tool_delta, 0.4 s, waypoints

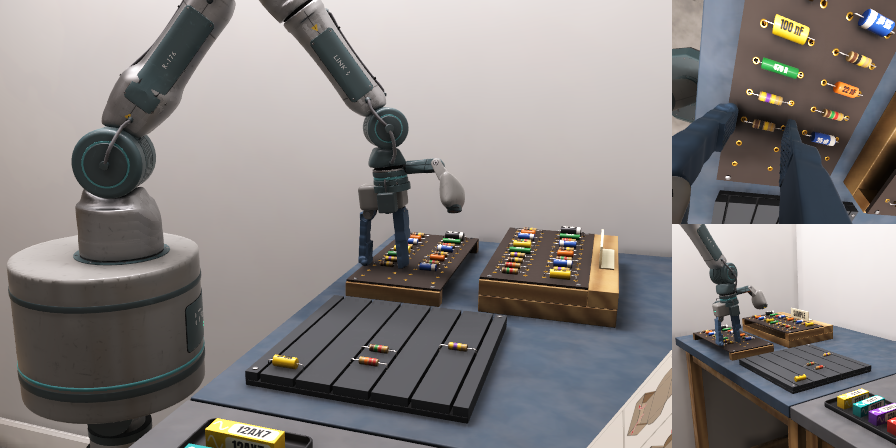R 116 370 1269, 11 99 -5, 93 -12 -36, 56. Camera 394, 0 23 97, 100 1 0

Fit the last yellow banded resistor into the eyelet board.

R496505484500500500508
